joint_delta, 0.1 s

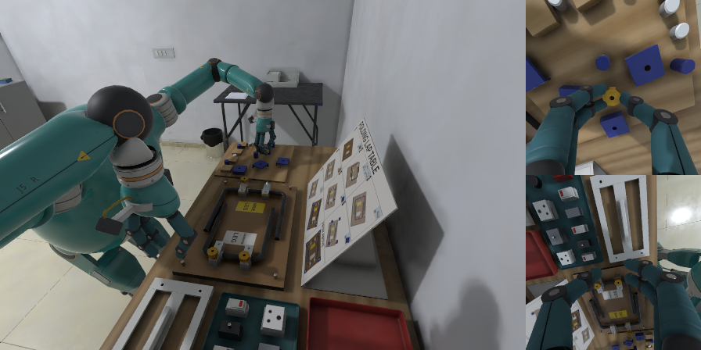R joints 115 97 -53 113 115 -110 -122, 417 -327 221, 0 0 -100, -99 14 0, 31, tips 0 -25 145, 12 24 147, -12 24 147. L joints 122 99 -94 115 -78 80 101, 457 357 53, 0 0 -100, 49 87 0, 15, tips 0 16 145, 12 -17 147, -12 -15 146. Torso joints 349. Base. Camera 647 -591 563, -18 82 -55, 98 19 -4

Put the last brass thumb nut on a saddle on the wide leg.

R470436492506459537429501t500500500i500501500m500501500 L530486531490528552516485t500480491i500517493m500515494 B500500500
